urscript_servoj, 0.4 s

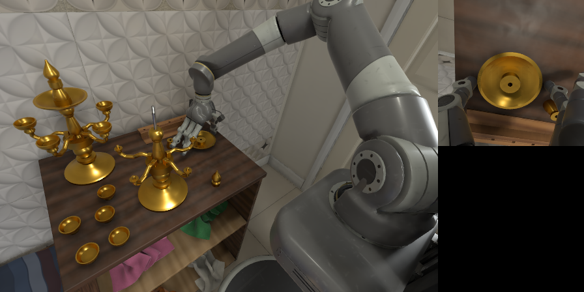R joints 35 59 51 95 -71 63 -83, 642 4 27, -1 2 -100, -21 98 2, 134, tips 0 -79 176, 30 123 159, 0 78 178, -30 121 160. Torso joints 735. Base. Camera 57 399 571, 59 -50 -63, -59 -80 8
servoj([0.6181, 1.0355, 0.8864, 1.6600, -1.2395, 1.0960, -1.4510])
rq_move(31)
set_thumb([0.000, -0.079, 0.176])
set_index([0.030, 0.123, 0.159])
set_middle([0.000, 0.078, 0.178])
set_ring([-0.030, 0.121, 0.160])
set_torso([0.735])
set_base([0.000, 0.000, 0.0000])

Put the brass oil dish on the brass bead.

servoj([0.6205, 1.0367, 0.8886, 1.6624, -1.2446, 1.0939, -1.4465])
rq_move(41)
set_thumb([0.000, -0.075, 0.176])
set_index([0.030, 0.125, 0.157])
set_middle([0.000, 0.073, 0.178])
set_ring([-0.030, 0.125, 0.156])
set_base([0.000, 0.000, -0.0003])
